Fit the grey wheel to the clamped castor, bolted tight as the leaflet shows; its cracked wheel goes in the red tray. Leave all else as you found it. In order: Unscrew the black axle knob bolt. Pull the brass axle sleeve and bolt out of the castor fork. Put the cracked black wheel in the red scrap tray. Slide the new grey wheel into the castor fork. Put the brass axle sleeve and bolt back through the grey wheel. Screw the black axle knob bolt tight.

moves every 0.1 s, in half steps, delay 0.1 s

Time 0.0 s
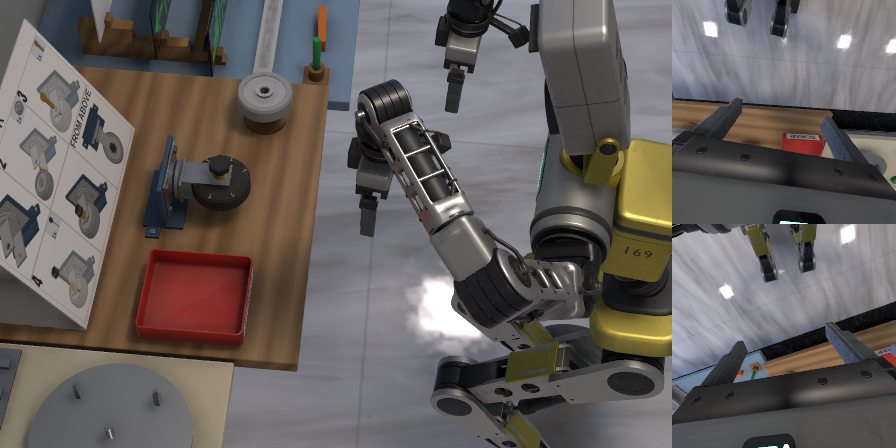C555 R557837556500600500478500403110e595801614 L524845501500600500478500403110e559810442

hold
R500496500 L500496500
R500488500e500488500 L500488500e500488500
R500478500e500476500 L500478500e500476500
R500468500e500466500 L500468500e500466500
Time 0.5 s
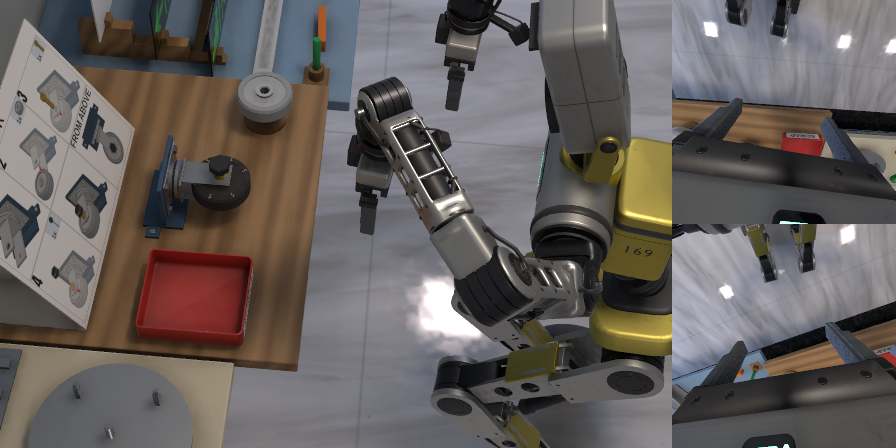C555 R557835556500600500478500403110e595800614 L523843501500600500478500403110e559809442

R500458500e500462500 L500458500e500460500
R500448500e499458497 L500448500e501456503
R500454500e499458497 L500452500e501458503
R500460500e500460500 L500460500e500460500
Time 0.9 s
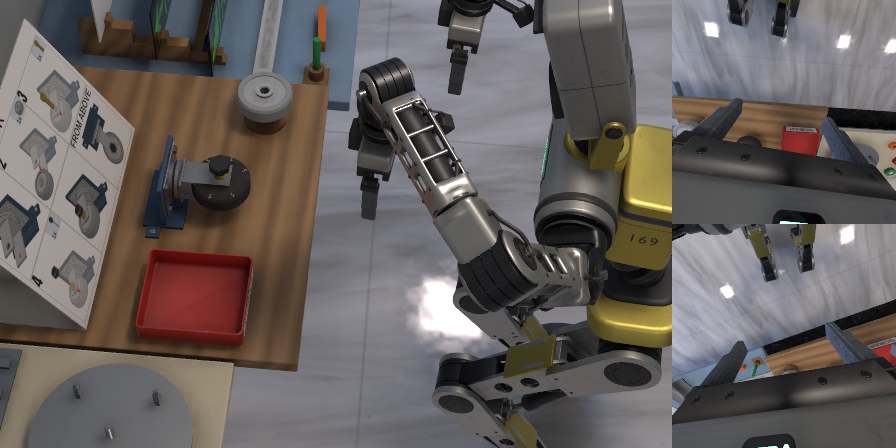C555 R557825556500600500478500403110e595791614 L524833501500600500478500403110e559800442

R500462500e500460500 L500462500e498460499
R500460500e500460500 L500462500e498460499
R500458500e500460500 L500460500e500460500
R500458500e500460500 L500458500e500460500
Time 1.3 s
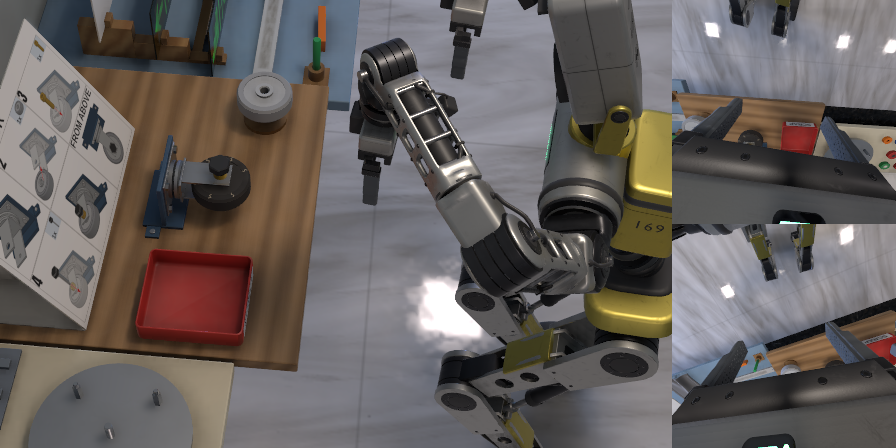C555 R557816556500600500478500403110e595782613 L524824501500600500478500403110e559791443

R500462500e500460500 L500460500e500460500
R500462500e500460500 L500462500e500460500
R500460500e500460500 L500462500e500460500
R500460500e500460500 L500460500e500460500
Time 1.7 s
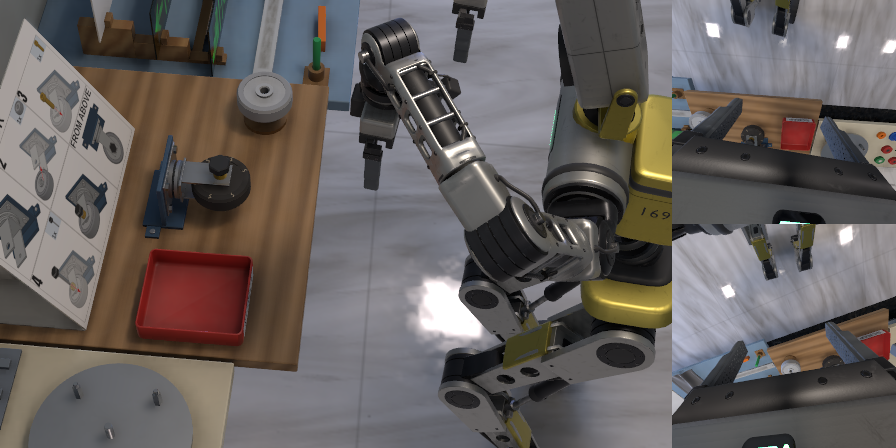C555 R557807556500600500478500403110e595773613 L524815501500600500478500403110e559782443

R500460500e500460500 L500460500e500460500
R500460500e500460500 L500460500e500460500
R500462500e500460500 L500462500e500460500
R500462500e500460500 L500462500e500460500
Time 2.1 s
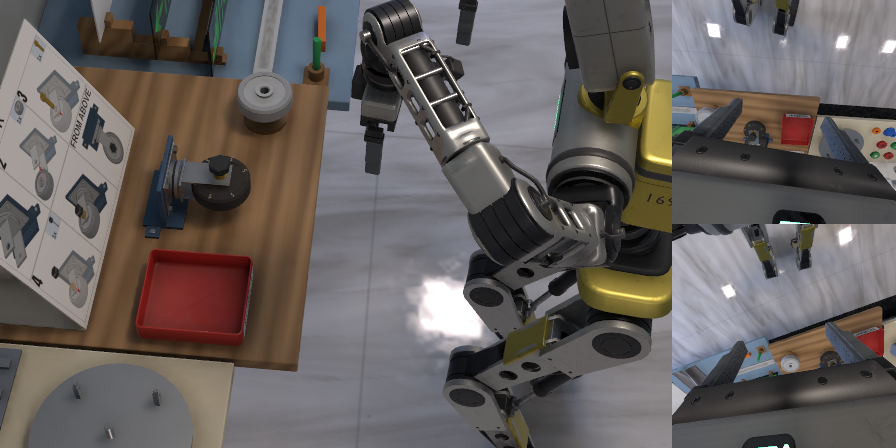C555 R557798556500600500478500403110e595764613 L524806501500600500478500403110e559773443

R500462500e499460502 L500462500e500460500
R500468500e501460503 L500468500e499462497
R500480500e501470503 L500480500e498472496
Le499488497
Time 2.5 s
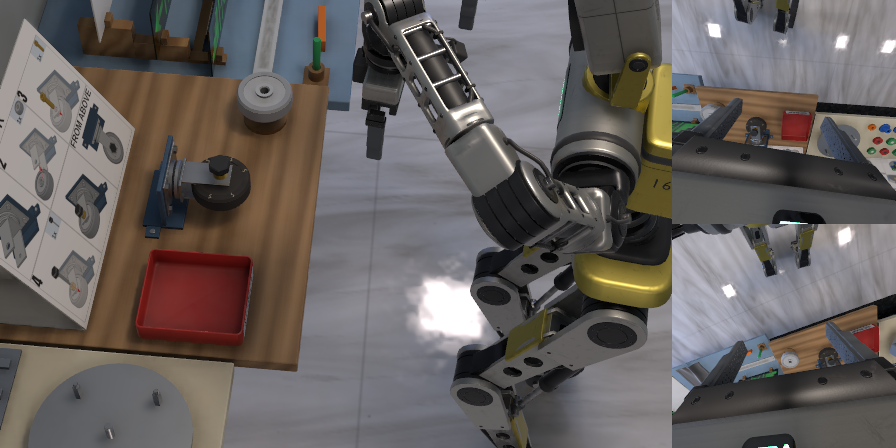C555 R557790556500600500478500403110e595756614 L524799502500600500478500402110e559765442

L500498500
hold
hold
hold
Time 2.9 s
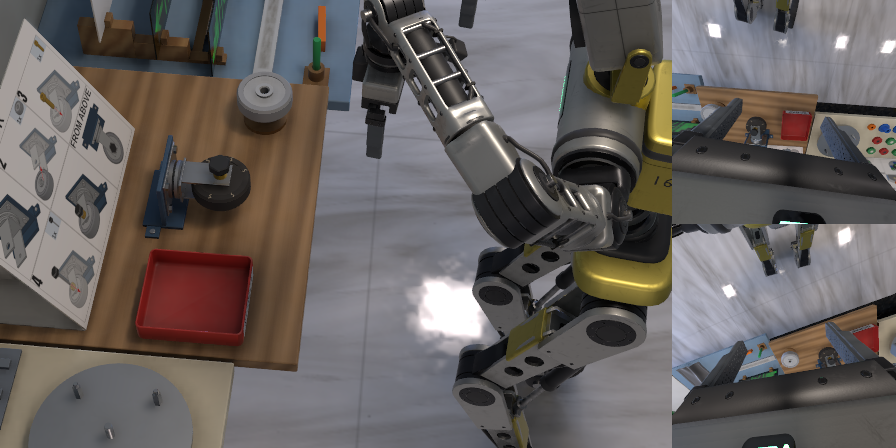C555 R557790556500600500478500403110e595754614 L524798501500600500478500402110e559763442

hold
B507500504
B520500513
B534501522
B546501529
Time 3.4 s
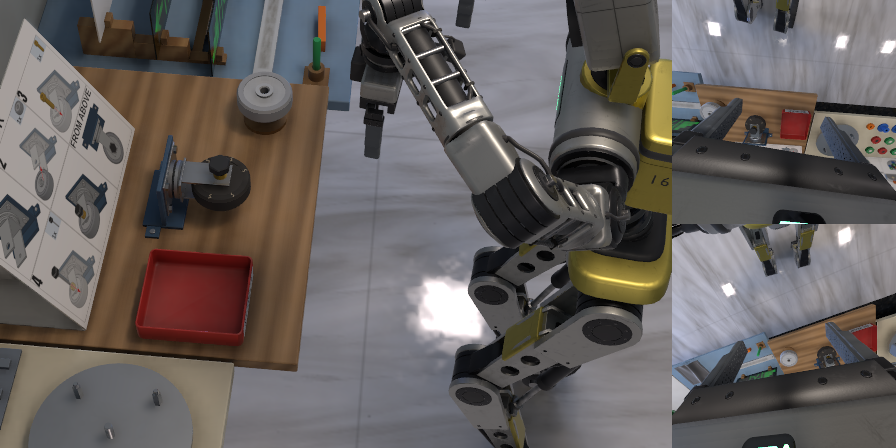C555 R554790556499600500479500402110e590754614 L521798501500600500479500402110e557763442

B554502534
L498500499 B557502536
R498500499 B556502536
B552501534
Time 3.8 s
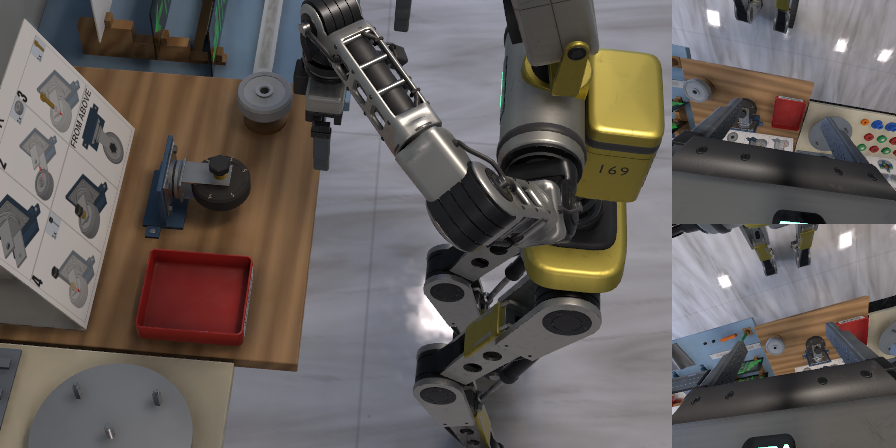C555 R528790553500600500489500401110e560754615 L501798495500600500489500401110e544763440

B544501528
B532501520
B517501511
hold
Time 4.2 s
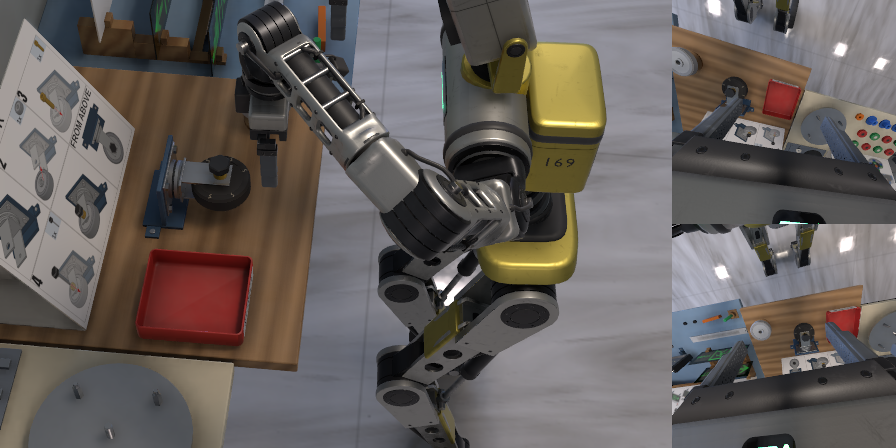C555 R506790548500600500498500400110e533754613 L485799488500600500498500400110e532763437

L506498502
hold
hold
R497500501
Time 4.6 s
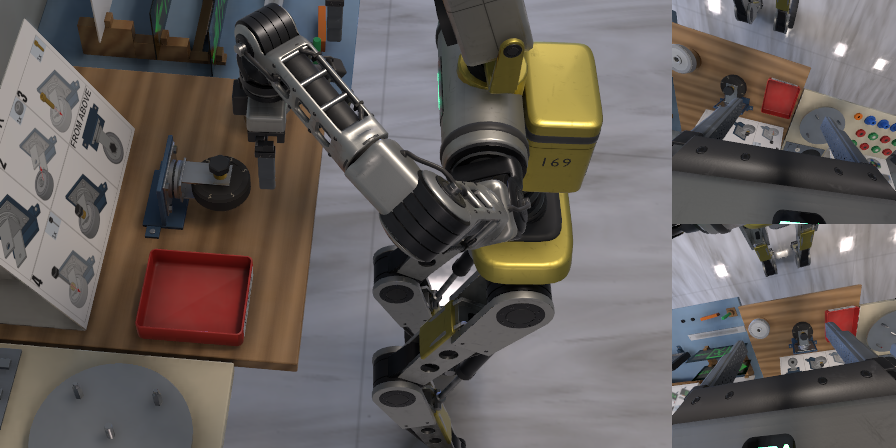C555 R506790548500600500498500400110e531754612 L485798487500600500499500400110e532763437

hold
hold
hold
R480528494500544500495 L494522506500486486495
R462554489500590500489 L492546512503472471491e453520510
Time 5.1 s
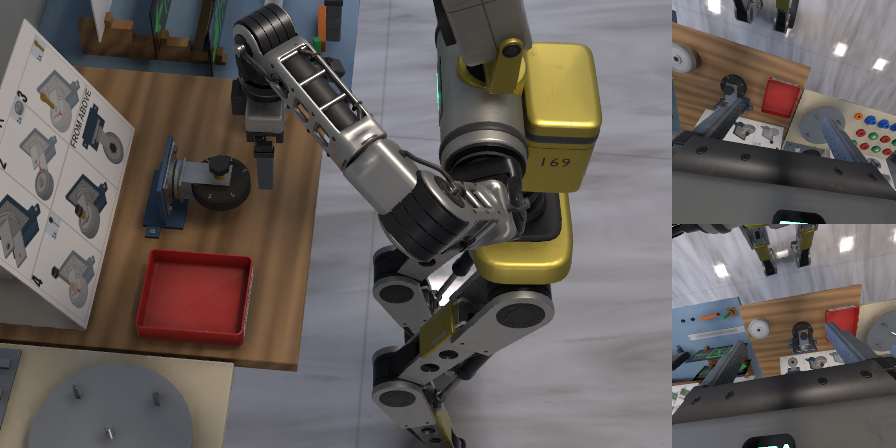C555 R506790548500600500498500400110e531754612 L485798487500600500499500400110e532763437

R453564488500604500500e492498483 L487554516503466466500e447528508
R456564487500604500495e484504485 L488552514506466466495e455524511
R457564489500606500500e477508485 L489550517508466467500
R457562489500606500494e477506480 L488550518509466468495
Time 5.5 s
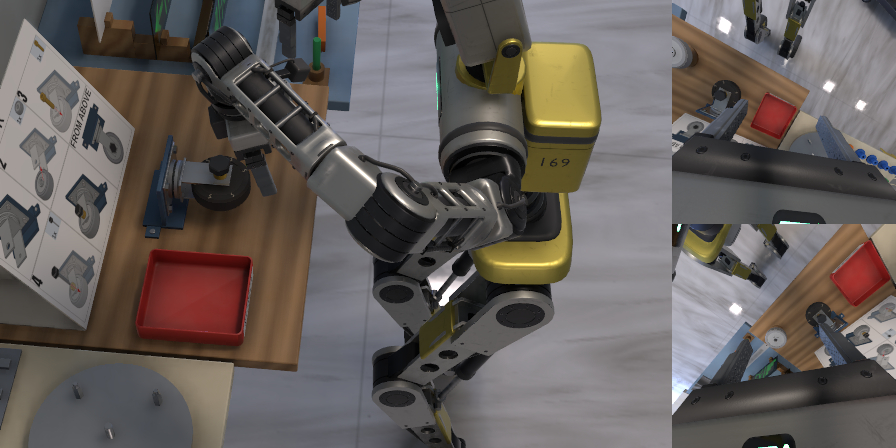C555 R496803545500600500432500427094e529754609 L482809490524597505522500402096e522768439

R454562489500604500500e477508477 L488550518513466470500e459544492
R456562487499604502495e478508476 L486550517515468469496e458562480
R456562487499606502500e474510473 L485548519517468471500e462568477
R457562489500606500494e475510469 L484548521519466472495e471564478
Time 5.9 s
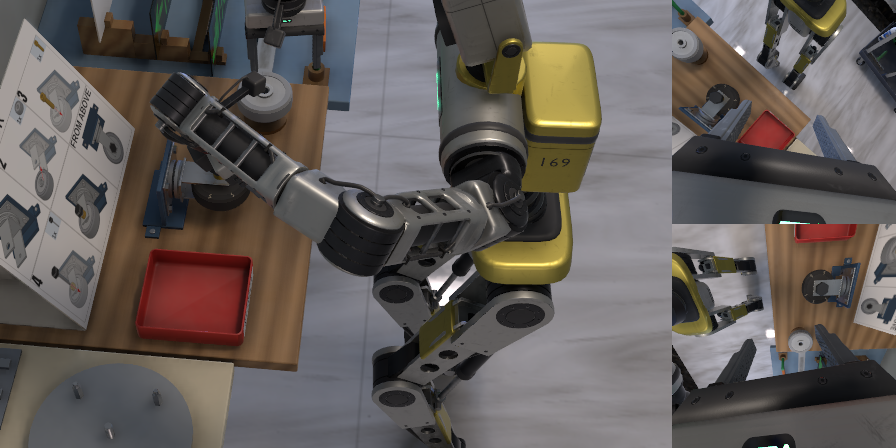C555 R487817543500600500400500499083e524755604 L480820494543587522546500411087e513777438

R457562489500604500500e468516472 L484548521520466473500e478566476
R457562489500604500495e472516467 L484546521522466474495e483572472
R454562489502604501500e469520467 L481546521523466477500e490576472
R456562487502604501494e464528471 L481546521524466478496e494578472
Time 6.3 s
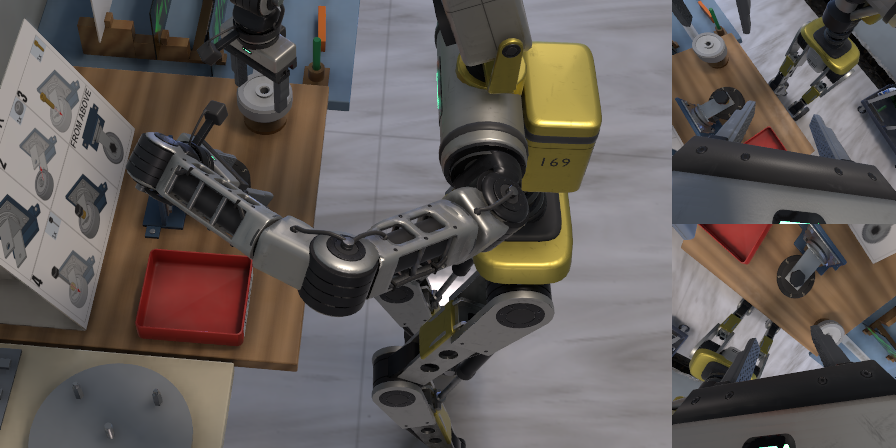C555 R477831540501600500430501571072e518758597 L476831499551572547568500426077e508792433

R456562487499606502500e458536480 L480546520526468479500e502580472
R457562489499606502495e455542485 L480546520528468480495e508580474
R459564490500604500500e452550490 L477544521529466481500e514578476
R462566489500604500495e456552487 L475544520530466484495e518578476
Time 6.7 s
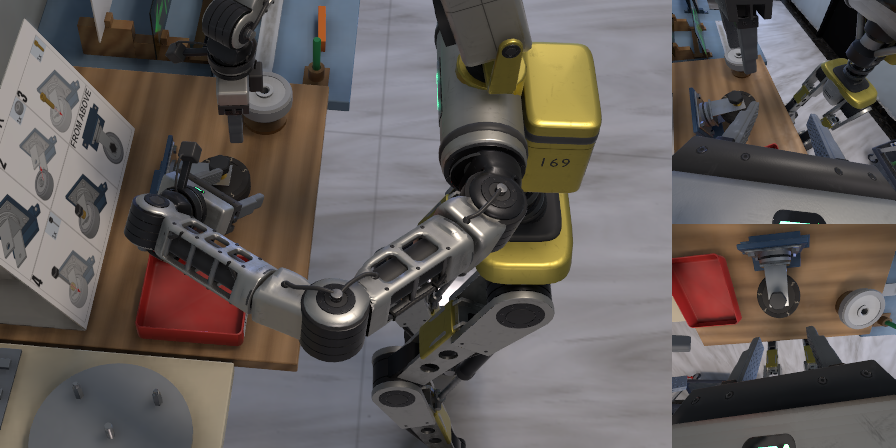C555 R467845537500600500503500600061e508766591 L472841504547552572584500446068e508810427

R471568490500606500500e463548487 L475546520530466487500e523578479
R480568494502606501500e468544493 L476544518532466488496e525578483
R489562498502606501500e474540500 L475544517533466490500e529578488
R498554499500606500500e482530498 L473544516532466492495e530578494
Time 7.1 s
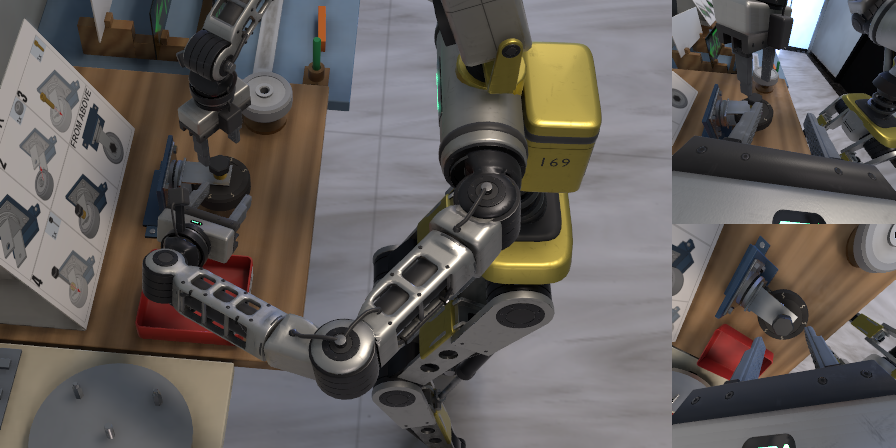C555 R460860535500600500574499567056e500777589 L466851508530528591595500469059e512827423

R502548501499606502500e493514488 L473544516532466495500e531580501
R502540501500598500497 L476542515531468497500e531580508
R500522500500560500497 L486526507521480497500e521554509
R498506499500520500497 L494510501
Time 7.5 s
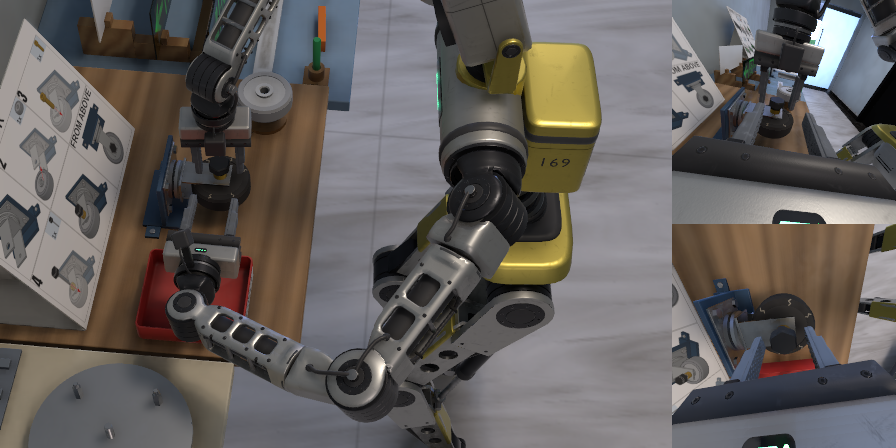C555 R460871535500600500600500495056e497782587 L460860512506503600600500494054e519844423

hold
R502500501500500500500
hold
hold
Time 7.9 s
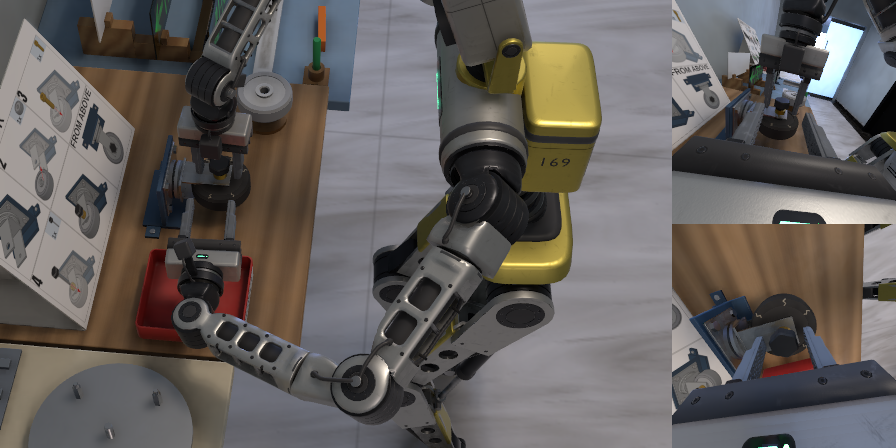C555 R460872535500600500599500486053e497781586 L459862512503500600600500497054e520847423

hold
R498500499500500500460
R498500499500500500460
R500500500500500500464
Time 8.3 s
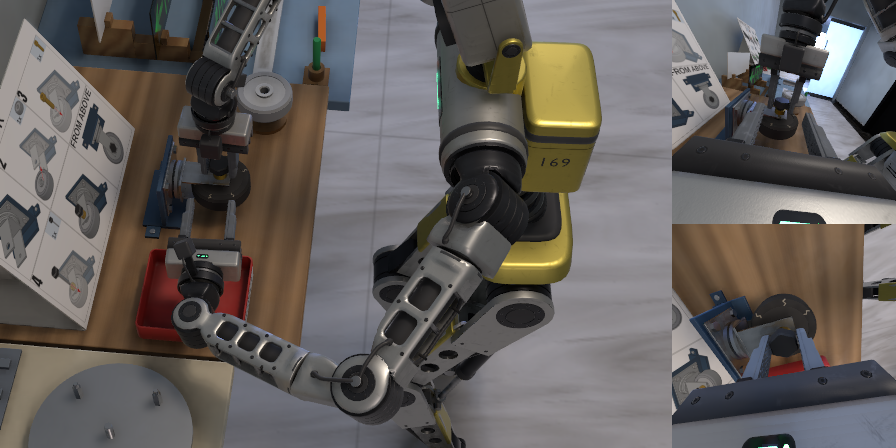C555 R460872535500600500599500486035e497781586 L460862512503500600600500497054e520847423

hold
R500500500500472500500
R499500502500424500500
R499500502500394500500
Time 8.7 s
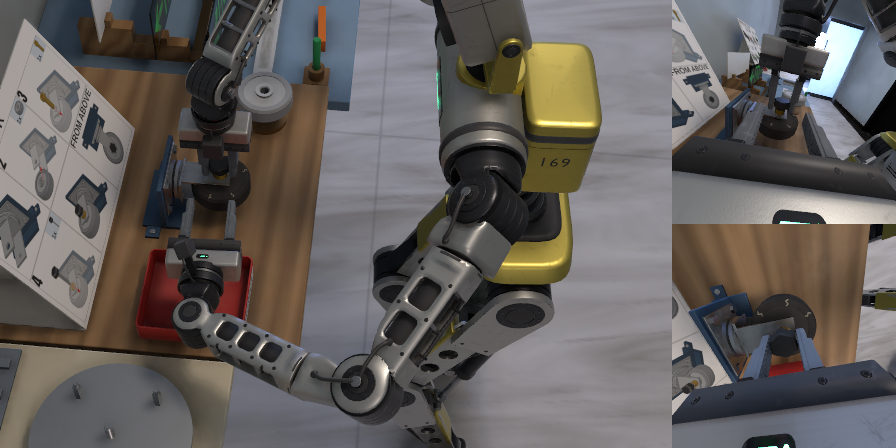C555 R460872535500600500600500503034e497782586 L460862512503500600600500497054e520847423

R499500502500384500500
R499500502500382500500
R497500501500382500500
R497500501500382500500
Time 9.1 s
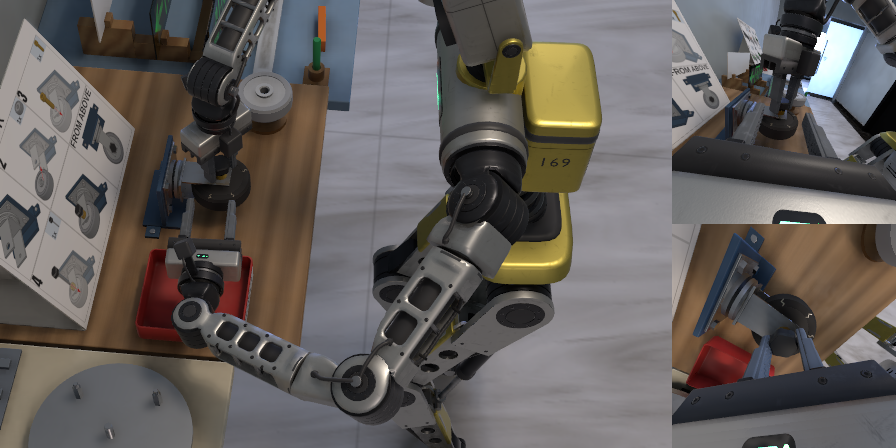C555 R461872536500600500561500579034e494787591 L460862512503500600600500497054e520847423

R497500501500382500500
R496500499500382500500
R496500499498384499500e495518511
R496500499498384499500
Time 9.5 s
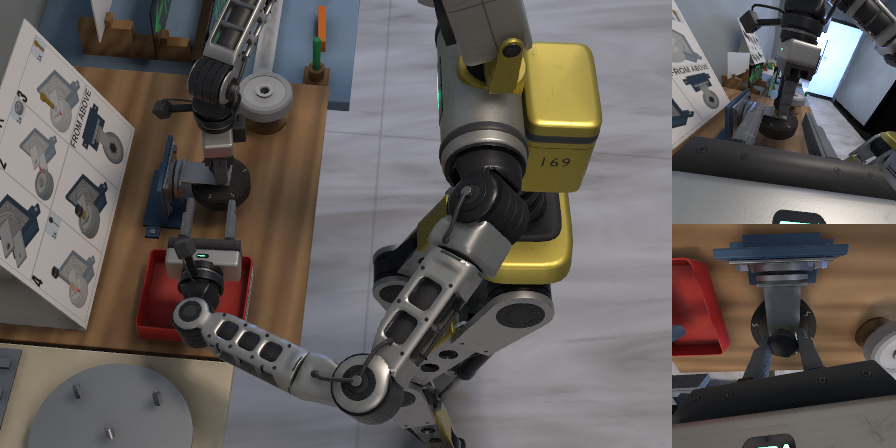C555 R461872536500600500476500597034e492793595 L460862512503500600600500497054e520847423

R497500498497382501500
R497500498497382501500
R498500496498382499500
R498500496498382499500e497514505
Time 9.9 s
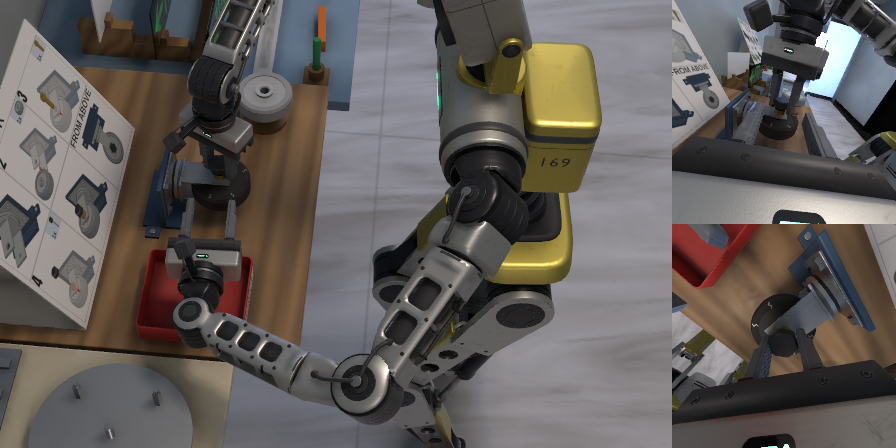C555 R460872536500600501409500542034e491797598 L460862512503500600600500497054e520847423

R498500496498382499500
R499500494498382499500
R501500496498382499500
R501500496498382499500
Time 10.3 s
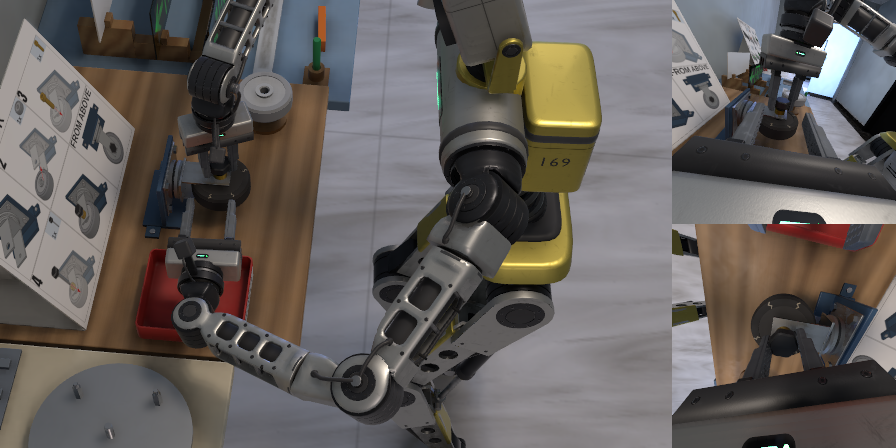C555 R460872536499600501410500456034e491800599 L459862512503500600600500497054e520847423

R501500496498382499500
R502500497498382499500e497510501
R502500497498382499500
R502500497501380498500
